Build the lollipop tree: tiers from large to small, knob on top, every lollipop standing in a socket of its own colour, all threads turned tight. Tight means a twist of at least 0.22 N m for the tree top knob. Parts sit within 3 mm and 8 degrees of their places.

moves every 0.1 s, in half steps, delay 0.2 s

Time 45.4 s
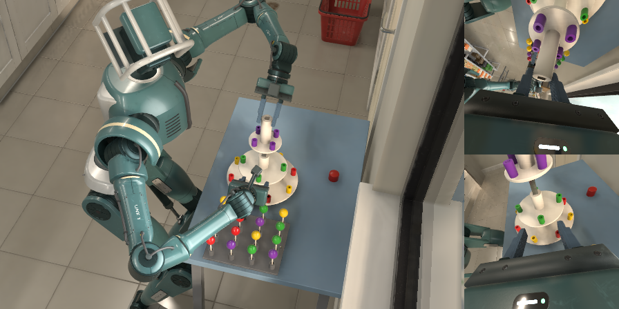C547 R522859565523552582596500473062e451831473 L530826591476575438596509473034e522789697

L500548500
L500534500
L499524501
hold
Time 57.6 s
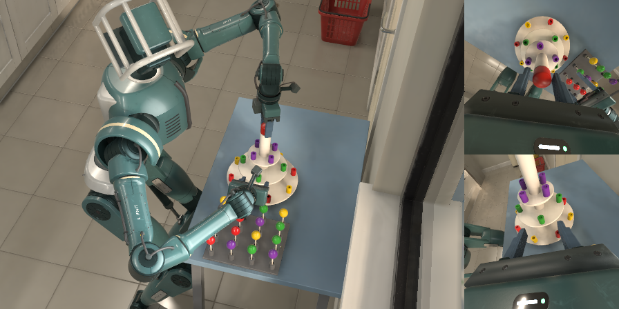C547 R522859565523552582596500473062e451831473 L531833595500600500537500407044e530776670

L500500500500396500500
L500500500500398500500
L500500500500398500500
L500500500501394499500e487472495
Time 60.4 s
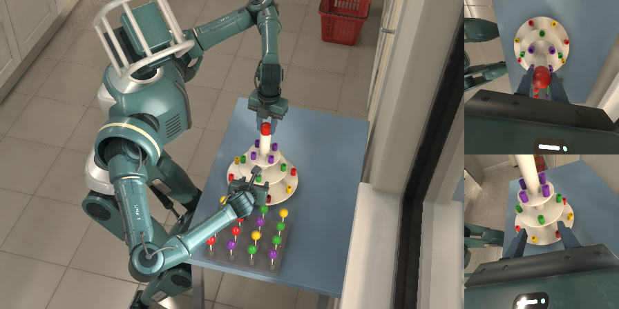C547 R522859565523552582596500473062e451831473 L531833595500600500579500439032e529773670

L500500500500604500500
L500498500500604500500e506516500
L499498501500606500500
L499498501500604500500
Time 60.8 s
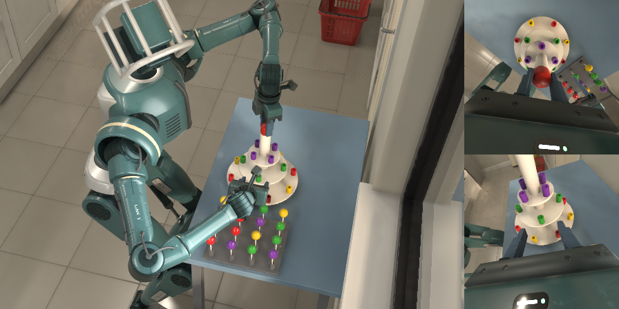C547 R522859565523552582596500473062e451831473 L531833595500600500513500401032e530778670

L499498501501604501500e507518499
L499498501500604500500
L499498501500606500500
L500498503501602501500e503510500
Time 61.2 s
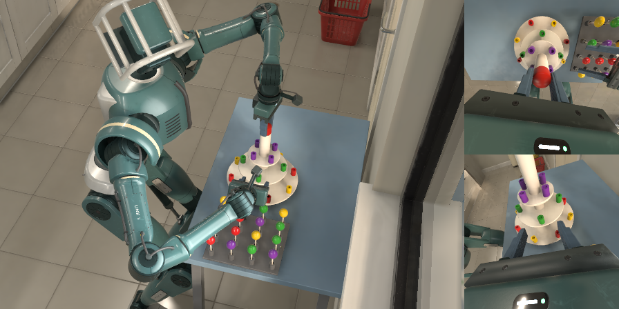C547 R522859565523552582596500473062e451830473 L531833595500600500438500422032e532783670

L500498503501598501500
L500498503500560500500
L500498503500522500500
hold
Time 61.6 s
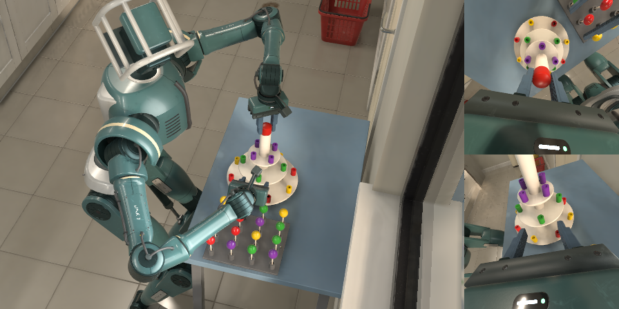C547 R522859565523552582596501473062e451831473 L531833595500600500403500475032e533785669

hold
L500498503501454501512
L500498503501410501500
L500498503500396500500e494480503
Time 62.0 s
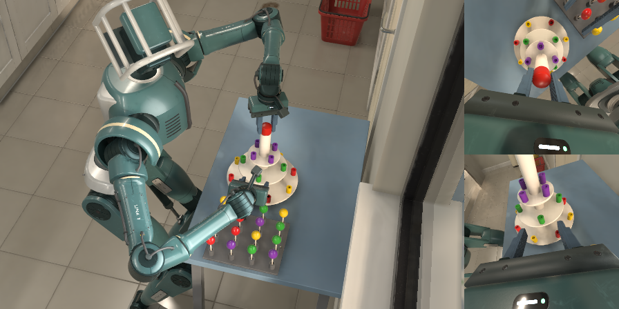C547 R522859565523552582596500473062e451831473 L531833595500600500407500464033e533785669

L500500500500396500500
L500500500500398500500
L500500500500394500500e493480498
L500500500500396500500
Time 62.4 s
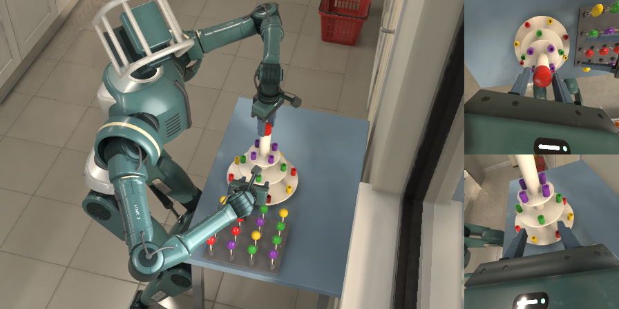C547 R522859565523552582596500473062e451830473 L531833595500600500460500408044e532781670

L500500500500396500500
L499500499500396500500e492478500
L499500499500396500500
L500500500500396500500
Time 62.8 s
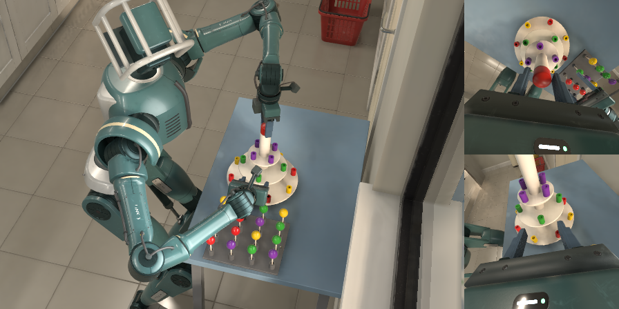C547 R522859565523552582596500473062e451831473 L531833595500600500537500407044e530777670

L500500500500396500500e490476498
L500500500500398500500
L500500500500396500500
L500500500500398500500
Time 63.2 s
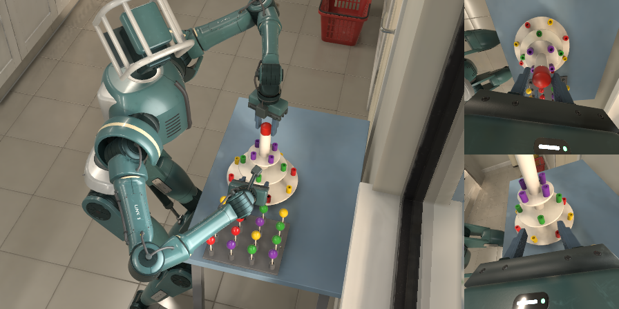C547 R522859565523552582596500473062e451831473 L531833595500600500592500462044e528772670

L501500499500396500500e486472497
L500500500500396500500
L500498500500398500500
L500500500500396500500
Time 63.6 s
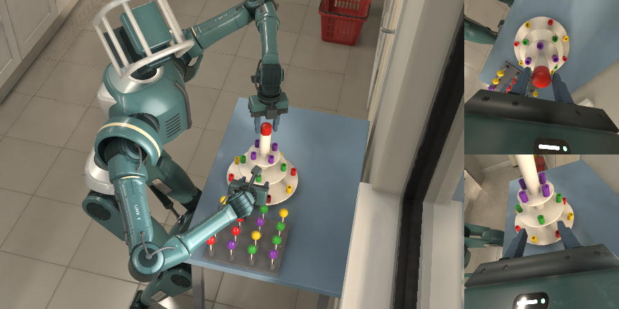C547 R522859565523552582596500473062e451831473 L531833595500600500592500538044e525767669

L500500500500396500500
L500500500500396500500e481468491
L500500500500398500500
L499500499501398499500
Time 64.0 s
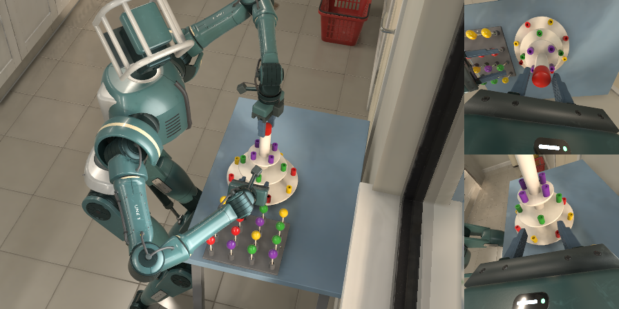C547 R522859565523552582596500473062e451831473 L531833595499600500538501593044e522761668

L500500500500410500491
L500498500500484500500
L500500500500562500491
L500500500500598500491e518526508
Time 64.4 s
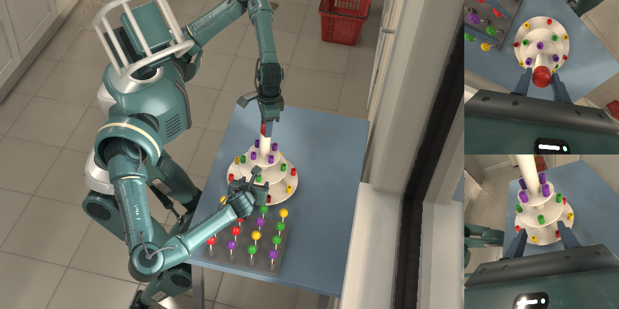C547 R522859565523552582596500473062e451831473 L531833595500600500488500599035e519757666

L500500500500604500500
L501500499500606500500
L501500499500604500491e517526506
L501500499500604500500
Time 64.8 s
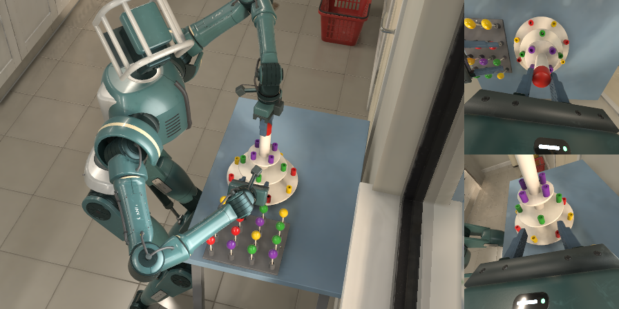C547 R522859565523552582596500473062e451831473 L531833595500600500560500580033e523763668

L501500499500602500500
L500500500500602500500e511524506
L500500500500602500500
L500500500500604500500
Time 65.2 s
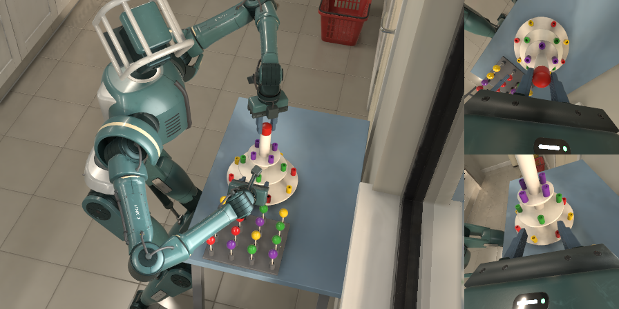C547 R522859565523552582596500473062e451831473 L531833595500600500599500514033e526769669

L500500500499606501500e510522502
L500500500500604500500
L500500500500604500500
L500500500500604500500e508520500
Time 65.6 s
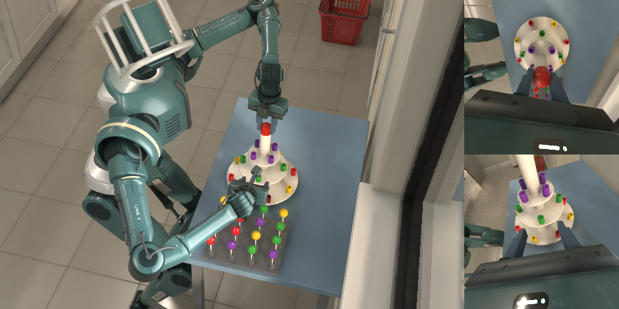C547 R522859565523552582596500473062e451831473 L531833595500600500579500439033e529774670

L500500500500604500500
L500500500500604500500
L499500501500604500500e506516500
L499500501500602500500
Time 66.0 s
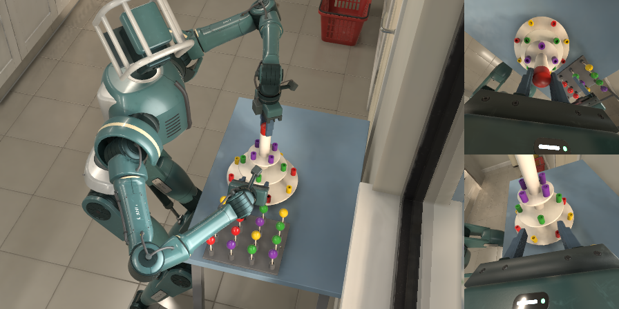C547 R522859565523552582596500473062e451831473 L531833595500600500512500401033e531779670

L499500501500604500500
L499500501500604500500
L500500503500604500500e504514499
L500500503501604501500
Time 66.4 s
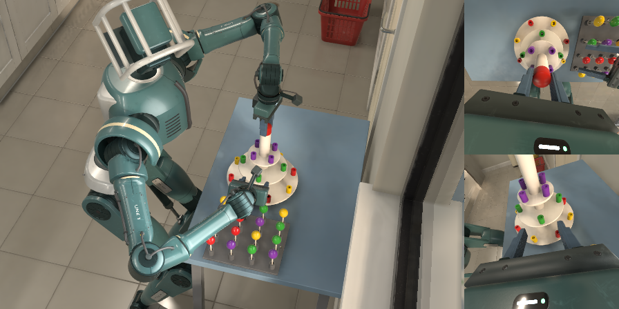C547 R522859565523552582596500473062e451831473 L531833595500600500438500421033e532783670

L500500503500596500500
L500500503500560500500
L500500503501522501500
hold
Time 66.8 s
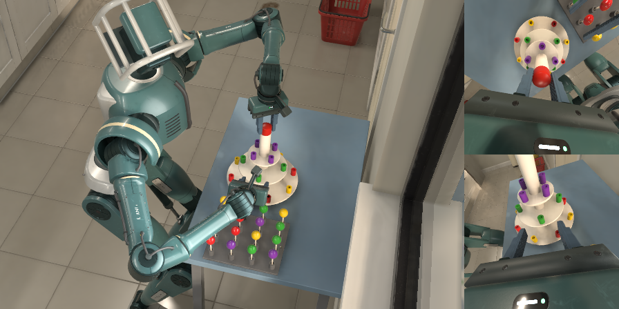C547 R522859565523552582596500473062e451830473 L531833595500600499403500475033e533786669

hold
L500500503501456501511e496486501
L500500503501410501500
L500500500500396500500
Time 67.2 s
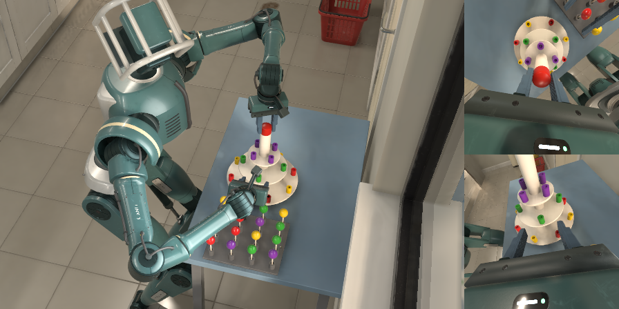C547 R522859565523552582596500473062e451831473 L531833595500600500407500464038e533785670

L500500500500396500500
L500500500500396500500e493478501
L500500500500396500500
L500500500500398500500
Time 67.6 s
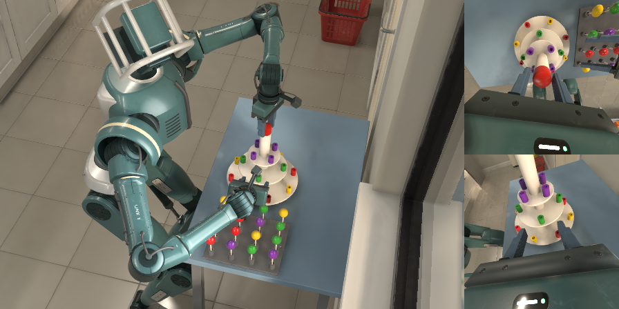C547 R522859565523552582596500473062e451831473 L531833595500600500461500408044e531781670

L500500500500396500500
L500500500500396500500e492478500
L500500500500396500500
L499498499500396500500
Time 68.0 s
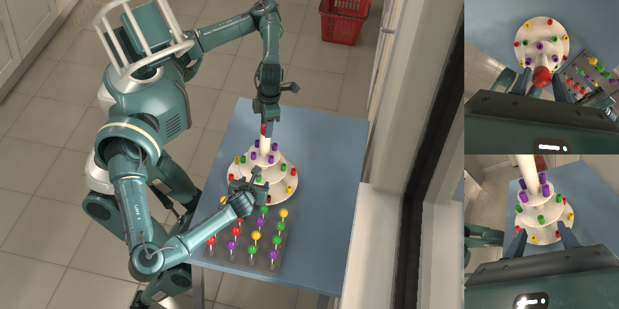C547 R522859565523552582596500473062e451831473 L531833595500600500537500407044e530777670

L499500499500398500500
L500500500500398500500e490476498
L500500500500396500500
L500498500500396500500
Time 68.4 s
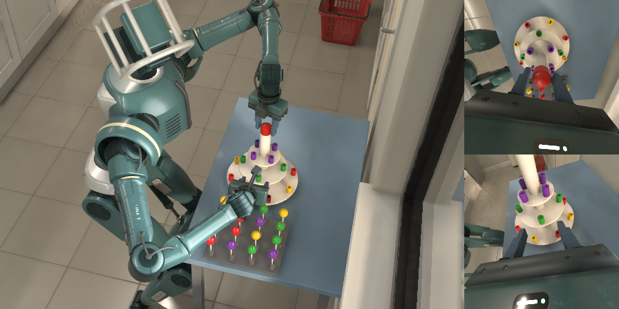C547 R522859565523552582596500473062e451831473 L531833595500600500592500461044e528772670

L500500500500396500500e487474498
L500500500500396500500
L500500500500398500500
L500500500500398500500
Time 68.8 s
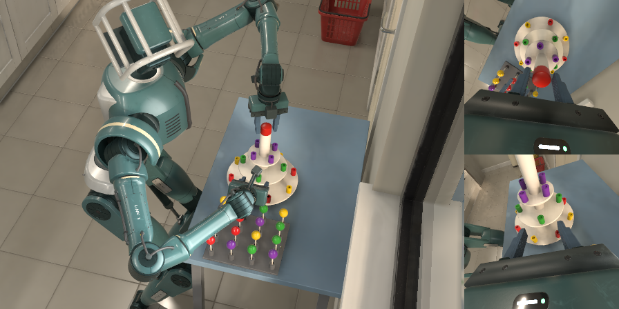C547 R522859565523552582596500473062e451831473 L531833595500600500592500539044e526767669

L500500500500396500500e482470492
L500500500500396500500
L500498500501398499500
L500500500500398500500
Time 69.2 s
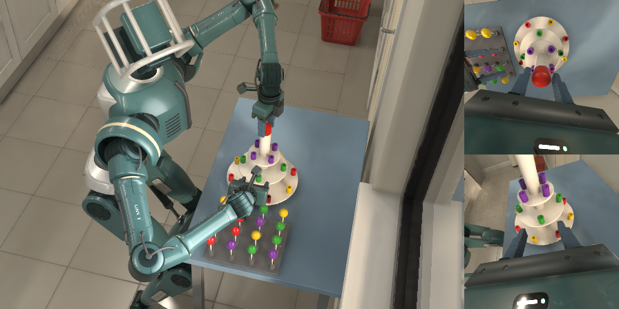C547 R522859565523552582596500473062e451831473 L531833595499600500538501593044e522761668

L499500499500412500491
L500500500500484500500
L501500499500562500500e510514505
L501500501500596500491
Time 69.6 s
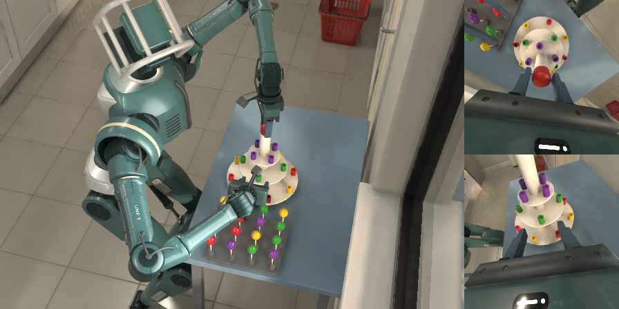C547 R522859565523552582596500473062e451831473 L531833595500600500488500599035e520758666

L500500500500604500500
L500500500500604500500
L500500500500604500500e515524508
L500500500500604500491
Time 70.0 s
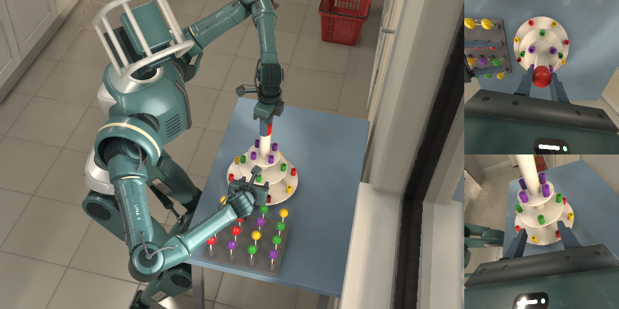C547 R522859565523552582596500473062e451831473 L531833595500600500560500580033e524764668

L500500500500604500500
L500498500499606501500e511524506
L500498500499604501500
L500498500499604501500
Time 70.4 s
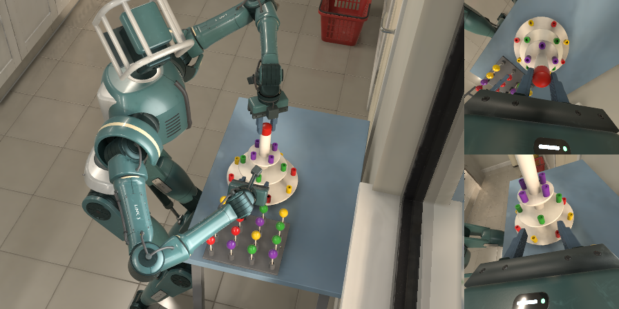C547 R522859565523552582596500473062e451831473 L531833595500600500599500514033e527769669

L500498500499602501500
L500498500500604500500e508518503
L500498500500604500500
L500498500500606500500
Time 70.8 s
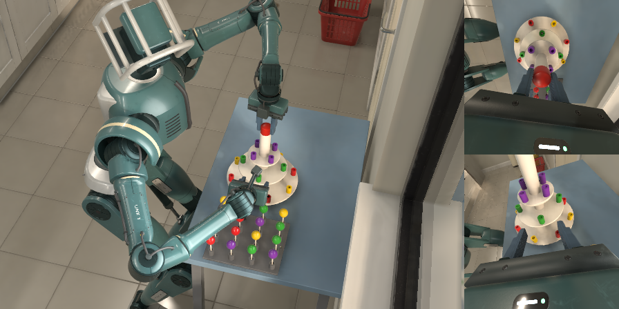C547 R522859565523552582596500473062e451831473 L531833595500600500580500440033e529774670

L500498500500604500500e506516500
L500498500500604500500
L501498501500604500500
L501498501500604500500
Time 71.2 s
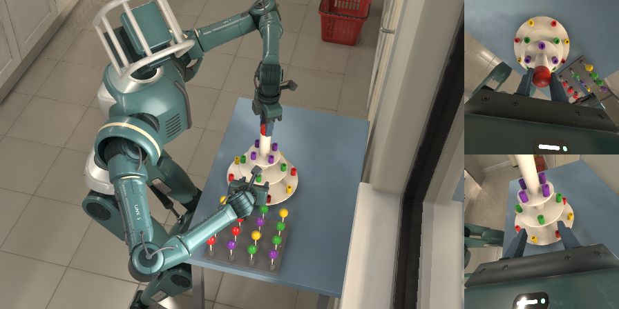C547 R522859565523552582596500473062e451831473 L531833595500600500513500401033e531779670

L501498501500604500500e504514499
L501498501500604500500
L500498503500602500500
L500498503500604500500e504514499
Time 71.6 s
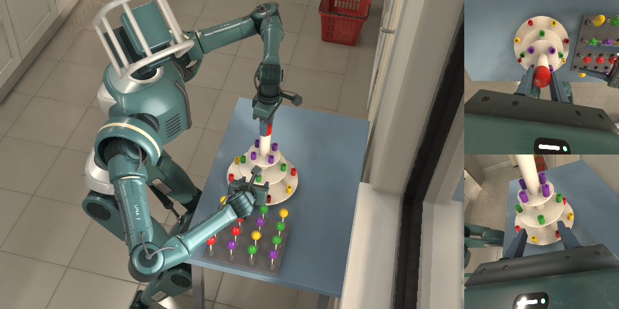C547 R522859565523552582596500473062e451831473 L531833595500600500438500421033e532783670

L500498503500598500500
L501498501500560500500
L501498501500522500500
hold
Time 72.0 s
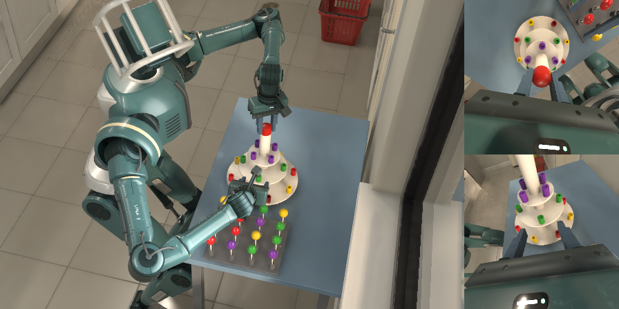C547 R522859565523552582596500473062e451831473 L531833595500600500403500475033e533786669

hold
L500498503500454500512
L500498503500410500500e494482503
L500500500501396501500
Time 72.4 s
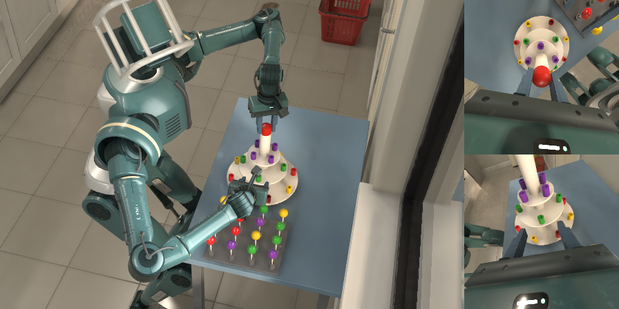C547 R522859565523552582596500473062e451831473 L531833595500600500407500464038e533786670

L499500499501396501500
L500502500500396500500
L500500500500394500500e493478504
L500500500500396500500
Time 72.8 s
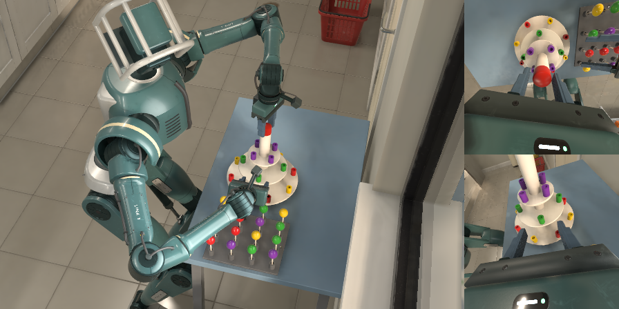C547 R522859565523552582596500473062e451831473 L531833595500600500460500408045e532782670

L500500500500398500500
L499500499500398500500
L500500500500394500500e492476500
L500500500500394500500
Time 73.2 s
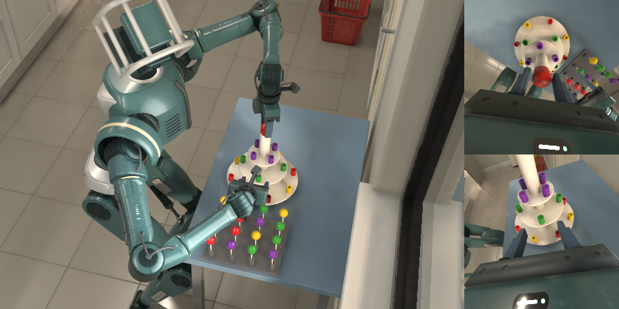C547 R522859565523552582596500473062e451831473 L531833595500600500537500407045e530778670

L500498500500396500500
L500500500500396500500
L500500500500398500500e487474498
L499500499500398500500
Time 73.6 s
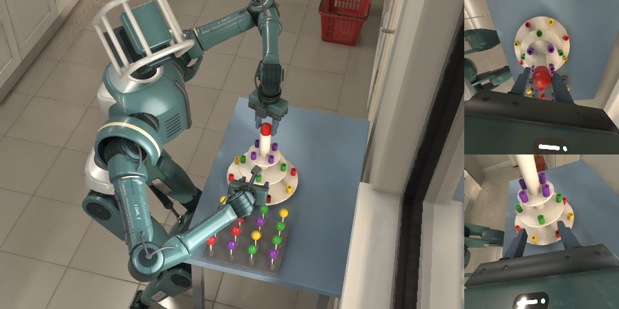C547 R522859565523552582596500473062e451830473 L531833595500600500592500462045e529773670

L500498500501396499500
L500500500500396500500
L500500500500394500500e486472497
L500500500500396500500
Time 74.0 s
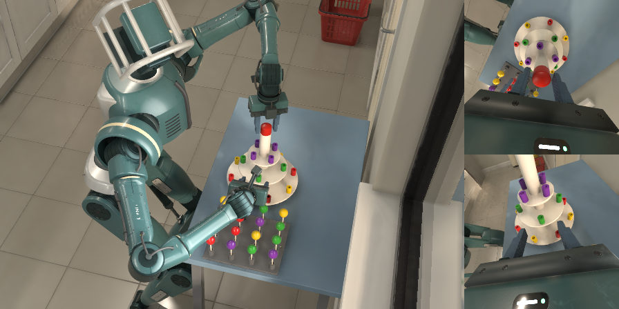C547 R522859565523552582596500473062e451831473 L531833595500600500593500538045e526768669

L500500500500396500500
L500500500500396500500
L500500500500398500500e481470491
L499500499500398500500
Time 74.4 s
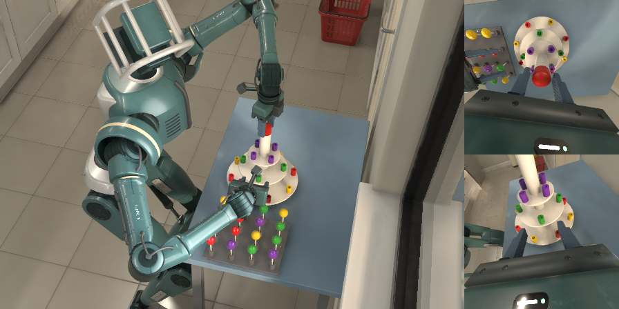C547 R522859565523552582596500473062e451831473 L531833595500600500537500593045e523762668

L499500499500410500491
L500500500500484500500
L501500501500562500491
L501500501500598500491
